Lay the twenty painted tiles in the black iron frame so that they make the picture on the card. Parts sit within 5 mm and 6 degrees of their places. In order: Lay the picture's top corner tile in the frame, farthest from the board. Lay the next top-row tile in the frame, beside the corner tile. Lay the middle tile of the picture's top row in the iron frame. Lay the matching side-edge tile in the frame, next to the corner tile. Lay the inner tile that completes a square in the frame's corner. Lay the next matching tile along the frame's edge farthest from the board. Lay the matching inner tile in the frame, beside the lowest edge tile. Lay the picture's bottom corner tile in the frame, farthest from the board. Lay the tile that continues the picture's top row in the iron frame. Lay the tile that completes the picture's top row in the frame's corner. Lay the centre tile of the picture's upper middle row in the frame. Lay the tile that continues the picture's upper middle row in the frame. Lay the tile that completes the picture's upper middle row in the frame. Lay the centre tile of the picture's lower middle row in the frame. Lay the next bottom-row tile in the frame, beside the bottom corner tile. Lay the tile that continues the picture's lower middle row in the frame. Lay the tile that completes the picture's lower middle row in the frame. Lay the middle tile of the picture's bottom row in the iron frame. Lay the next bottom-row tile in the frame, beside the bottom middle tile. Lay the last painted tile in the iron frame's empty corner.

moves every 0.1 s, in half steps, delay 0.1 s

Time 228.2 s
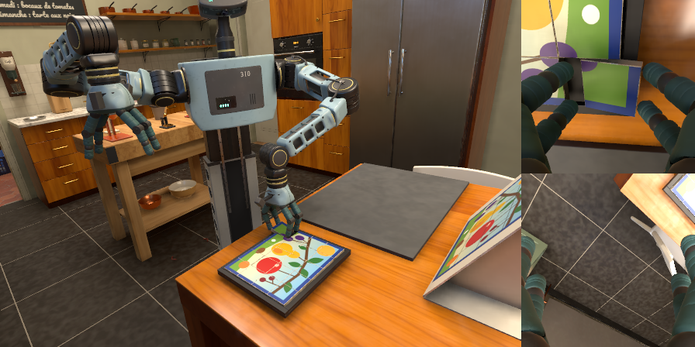C521 R423539406500600501600500493112t519434631i519566631m481566631r481434631e372501460 L507620448505600494428508569054t519535631i519465631m481465631r481535631e562534491

L517498484
L512498490
L507500495
L504500499
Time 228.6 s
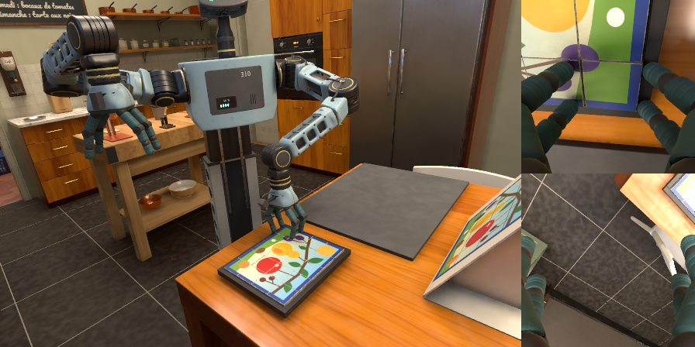C521 R424539406500600501600500493112t519434631i519566631m481566631r481434631e372501460 L510620445506600494428509569054t519535631i519465631m481465631r481535631e562534491

hold
hold
L499484506t500506500i500494500m500494500r500506500
L497470508t500521500i500482500m500482500r500518500
L495458507500502500500t500522500i500480500m500480500r500520500
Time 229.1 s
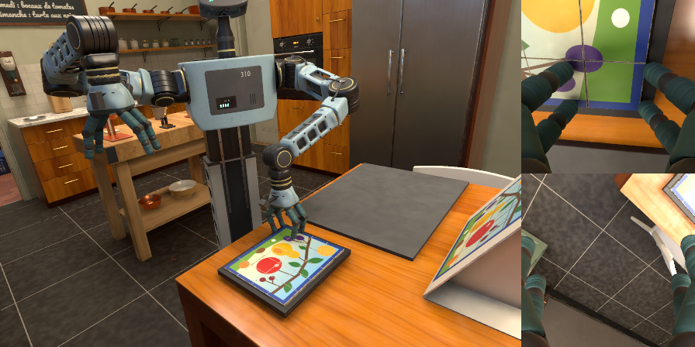C521 R424539406500600501600500493112t519434631i519566631m481566631r481434631e372501460 L510619445506600494428509569056t519536631i519464631m481464631r481536631e562534491

L490454500500504500500t500514500
L480452483502510500500
L467452464504518501500
L451446441506530503500
